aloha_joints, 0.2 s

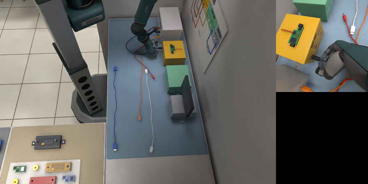R joints 34 72 124 -44 109, 418 -205 37, 78 17 -61, -36 -67 -65, 7, tips 17 32 106, 17 64 108, 7 43 69. Torso joints 847. Base. Camera -171 -873 1076, 26 39 -88, 85 -53 1
[0.586, 1.249, 2.157, -0.766, 1.894, 0.07, 0.017, 0.032, 0.106, 0.017, 0.064, 0.108, 0.007, 0.043, 0.069, 0.847, 0.000, 0.000, 0.000]

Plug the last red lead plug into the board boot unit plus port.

[0.608, 1.236, 2.211, -0.806, 1.898, 0.07, 0.017, 0.032, 0.106, 0.018, 0.063, 0.108, 0.007, 0.043, 0.073, 0.847, 0.000, 0.000, 0.000]
